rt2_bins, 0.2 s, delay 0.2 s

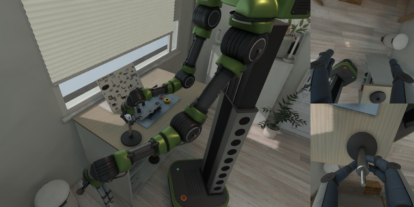R 547 -53 958, -1 0 -100, -90 43 1, 14, tips 0 -17 143, 12 15 145, -12 13 144. L 672 438 1019, 9 3 -100, 79 -61 6, 126, tips 0 75 145, 12 -74 147, -12 -74 147. Base. Camera 465 862 1803, -7 -79 -60, -100 9 1

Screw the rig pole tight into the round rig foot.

0 128 128 128 126 128 48 255 128 120 133 128 135 132 128 134 130 128 128 128 128 128 128 0 128 128 128 128 128 128 128 128 128 128 128 128
